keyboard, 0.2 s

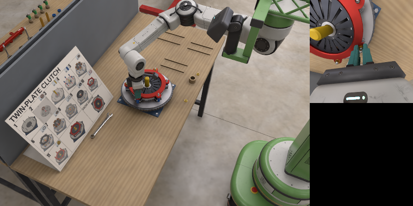R -84 1141 952, 0 100 0, 21 0 -98, 14. Base. Camera 1250, 0 79 62, 100 0 0

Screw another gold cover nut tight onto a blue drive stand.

> e24 x13
